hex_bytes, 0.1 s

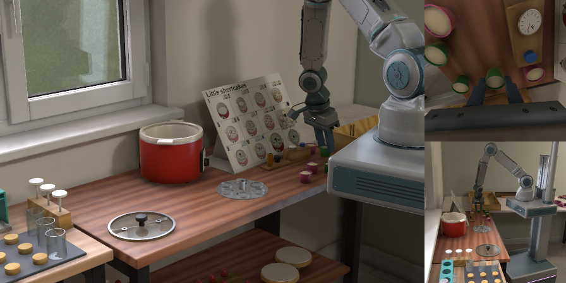R 338 618 1868, 24 96 14, -49 -1 87, 34. Base. Camera 1343, 0 31 95, 100 1 0

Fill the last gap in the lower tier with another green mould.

8598257227E58017A7B57800800800
